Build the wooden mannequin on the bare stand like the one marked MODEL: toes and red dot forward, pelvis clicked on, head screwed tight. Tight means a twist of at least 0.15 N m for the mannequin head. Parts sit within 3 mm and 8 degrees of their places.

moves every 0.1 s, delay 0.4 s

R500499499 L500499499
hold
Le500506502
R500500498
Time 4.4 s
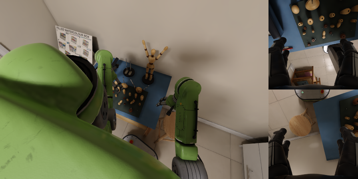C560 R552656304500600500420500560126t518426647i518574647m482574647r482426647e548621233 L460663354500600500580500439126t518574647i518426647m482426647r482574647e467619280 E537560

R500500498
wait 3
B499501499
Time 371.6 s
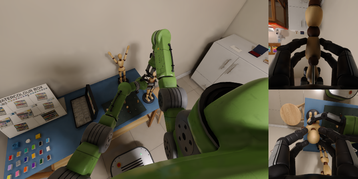C556 R532638376500600500427500432024t518480647i518520647m482520647r482480647e537596302 L532658377576535556441501580023t519519645i518480646m482478646r482521646e463616270 E477556

R500499498501437500500e500501500
R500499498501437500500e500501500
R500499498500438500500e500501501
R499499498500437500500t500503500i500497500m500497500r500503500e500500501
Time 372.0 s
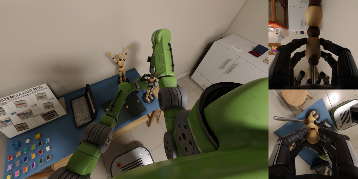C556 R532638376500600500507500400024t518480647i518520647m482520647r482480647e537596302 L532658377576535556441501580023t519519645i518480646m482478646r482521646e463616270 E477556

R499499498500437500500t500505500i500495500m500495500r500505500e500500502
R499499498500441500500t500505500i500495500m500495500r500505500
R499499498500462500500t500505500i500495500m500495500r500505500
Rt500502499i500497499m500498499r500502499
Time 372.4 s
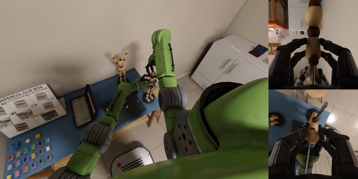C556 R532638376500600500582500443024t518480647i518520647m482520647r482480647e537596302 L532657377576535556441501580023t519519645i518480646m482478646r482521646e463616270 E477556

Rt500504498i500493497m500494497r500506497
R500499498501504500500t500503498i500495498m500496498r500505498
R500499499501525500500t500504499i500494498m500496499r500506498
R499498498500548500500r500505499
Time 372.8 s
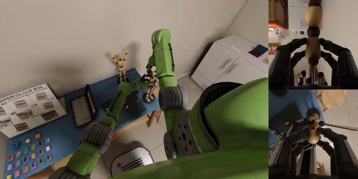C556 R532638376500600500600500507014t518486647i518515647m482514647r482485647e537595302 L532658377576535556441501580023t519519645i518480646m482478646r482521646e463616270 E477556

R499498498500560500500t500504499
R499498498500562500500t500504498i500494498m500496498r500506498
R500499498500563500500t500505498i500493498m500494498r500507498e500506504
R500499499500563500500i500492497e500501503
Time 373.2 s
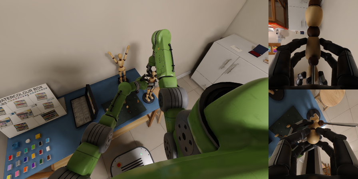C556 R532638376500600500599500485010t519487646i518513646m482512645r482487646e537596302 L532657377576535556441500580023t519519645i518480646m482478646r482521646e463616270 E477556

R500498498500563500500e500498502
R499498498500563500500r500507497e500499502
R499498498500562499500e499500502
R499498498500563499500e499501503
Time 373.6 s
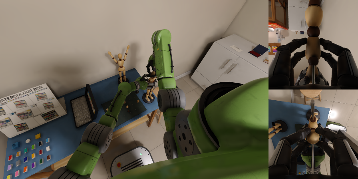C556 R532639376500600500551500414009t519488646i518512646m482511645r482487646e537600303 L532658377576535556441500580023t519519645i518480646m482478646r482521646e463616270 E477556

R500498498500563500500e500500502
R500498498500563500500e500499502
R500499498500562500500e500499502
R499499498500563500500e500499502
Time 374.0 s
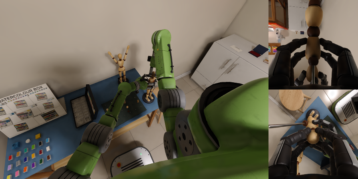C556 R532639376500600500465500406008t519488646i518512646m482511645r482487646e537600303 L532658377576535556441500580023t519519645i518480646m482478646r482521646e463616270 E477556

R499498498500563500500e500499502
R500498498500563500500e500499502
R500499498500563500500e500500502
R500499498500563500500e500499502
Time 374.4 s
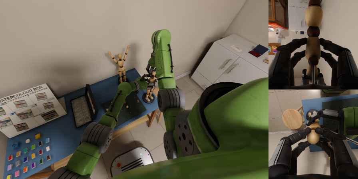C556 R532639376500600500405500468008t519488646i518512646m482511645r482487646e537600303 L532658377576535556441500580023t519519645i518480646m482478646r482521646e463616270 E477556

R499498498500563500500e500499502
R499498498500563500500e500500502
R500499498500562500500e500501502
R500498498500563500500e500499502
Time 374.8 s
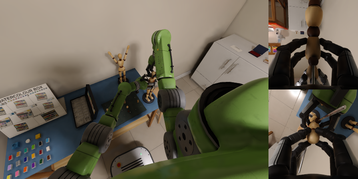C556 R532639376500600500416500554008t519488646i518512646m482511645r482488646e537600303 L532658377576535556441500580023t519519645i518480646m482478646r482521646e463616270 E477556

R500498498500563500500
R499499498500563500500t499503499i500495498r500506498e500506503
R499498498501562500500t500501500i500498500m500498500r500502500
R499498498500558500500t500499500i500501500m500501500r500499500 Lt500474489
